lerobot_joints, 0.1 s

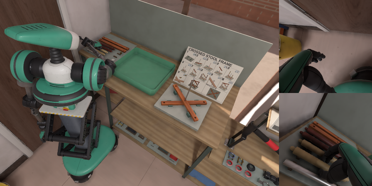R joints 64 3 -56 69 1 -86 77, 661 -7 878, 20 1 -98, 87 -47 18, 24, tips 15 27 124, 23 66 125, 6 66 125, -10 40 66, -21 39 59. L joints -8 10 5 24 12 -20 97, -5 334 321, 5 -47 -88, 40 -80 45, 96, tips 15 12 123, 21 -106 124, 4 -106 125, -13 -107 122, -28 -104 102. Torso joints 232. Base. Camera -653 -503 1829, 66 3 -75, 11 -99 6
{"right_j1.pos": 64.2, "right_j2.pos": 2.8, "right_j3.pos": -56.1, "right_j4.pos": 68.9, "right_j5.pos": 1.4, "right_j6.pos": -85.7, "right_j7.pos": 77.3, "right_grip.pos": 25, "right_thumb_x.pos": 15.4, "right_thumb_y.pos": 27.5, "right_thumb_z.pos": 124.2, "right_index_x.pos": 23.3, "right_index_y.pos": 66.0, "right_index_z.pos": 125.3, "right_middle_x.pos": 6.3, "right_middle_y.pos": 66.1, "right_middle_z.pos": 125.3, "right_ring_x.pos": -9.8, "right_ring_y.pos": 40.3, "right_ring_z.pos": 65.8, "right_little_x.pos": -21.4, "right_little_y.pos": 39.1, "right_little_z.pos": 59.4, "left_j1.pos": -8.2, "left_j2.pos": 9.9, "left_j3.pos": 4.8, "left_j4.pos": 23.7, "left_j5.pos": 12.0, "left_j6.pos": -19.9, "left_j7.pos": 97.0, "left_grip.pos": 100, "left_thumb_x.pos": 15.1, "left_thumb_y.pos": 12.0, "left_thumb_z.pos": 123.1, "left_index_x.pos": 21.1, "left_index_y.pos": -105.7, "left_index_z.pos": 124.2, "left_middle_x.pos": 4.0, "left_middle_y.pos": -106.2, "left_middle_z.pos": 125.3, "left_ring_x.pos": -12.5, "left_ring_y.pos": -106.9, "left_ring_z.pos": 121.5, "left_little_x.pos": -28.1, "left_little_y.pos": -104.4, "left_little_z.pos": 102.2, "t1.pos": 232.0, "forward.pos": 0.0, "left.pos": 0.0, "turn_left.pos": 0.0}

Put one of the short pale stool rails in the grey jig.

{"right_j1.pos": 64.1, "right_j2.pos": 2.8, "right_j3.pos": -56.1, "right_j4.pos": 68.6, "right_j5.pos": 1.5, "right_j6.pos": -85.5, "right_j7.pos": 77.2, "right_grip.pos": 23, "right_thumb_x.pos": 15.5, "right_thumb_y.pos": 29.6, "right_thumb_z.pos": 124.2, "right_index_x.pos": 23.3, "right_index_y.pos": 63.6, "right_index_z.pos": 125.3, "right_middle_x.pos": 6.3, "right_middle_y.pos": 63.9, "right_middle_z.pos": 125.4, "right_ring_x.pos": -9.8, "right_ring_y.pos": 40.4, "right_ring_z.pos": 65.9, "right_little_x.pos": -21.0, "right_little_y.pos": 39.0, "right_little_z.pos": 58.7, "left_j1.pos": -8.3, "left_j2.pos": 9.9, "left_j3.pos": 4.8, "left_j4.pos": 23.9, "left_j5.pos": 11.9, "left_j6.pos": -20.0, "left_j7.pos": 97.1, "left_grip.pos": 100, "left_thumb_x.pos": 15.0, "left_thumb_y.pos": 12.0, "left_thumb_z.pos": 123.1, "left_index_x.pos": 21.1, "left_index_y.pos": -105.6, "left_index_z.pos": 124.2, "left_middle_x.pos": 4.0, "left_middle_y.pos": -106.2, "left_middle_z.pos": 125.3, "left_ring_x.pos": -12.6, "left_ring_y.pos": -106.9, "left_ring_z.pos": 121.5, "left_little_x.pos": -28.2, "left_little_y.pos": -104.4, "left_little_z.pos": 102.2, "t1.pos": 231.9, "forward.pos": 0.0, "left.pos": 0.0, "turn_left.pos": 0.0}
